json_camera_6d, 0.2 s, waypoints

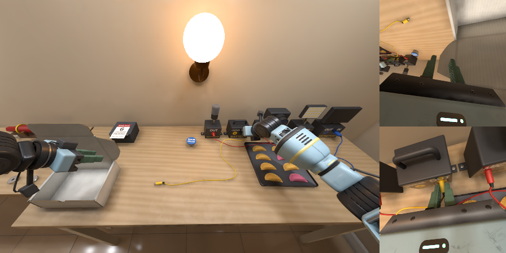R 321 46 720, 0 21 98, 100 0 0, 11. L -330 103 440, 30 24 92, -88 -31 37, 32. Base. Head 0 41. Camera 1383, 0 -75 -66
{"right": {"position": [0.321, 0.046, 0.720], "rotation": [-0.001, -0.977, 0.215, 1.000, -0.001, 0.002], "gripper": 0.011}, "left": {"position": [-0.330, 0.103, 0.440], "rotation": [-0.375, 0.920, -0.116, -0.876, -0.311, 0.368], "gripper": 0.032}, "base": [0.000, 0.000, 0.000], "head": [-0.002, 0.720]}

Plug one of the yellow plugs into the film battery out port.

{"right": {"position": [0.322, 0.038, 0.729], "rotation": [0.001, -0.981, 0.196, 1.000, 0.001, 0.002], "gripper": 0.000}, "left": {"position": [-0.330, 0.103, 0.443], "rotation": [-0.375, 0.919, -0.118, -0.876, -0.310, 0.368], "gripper": 0.032}, "base": [0.000, 0.000, 0.000], "head": [-0.002, 0.720]}
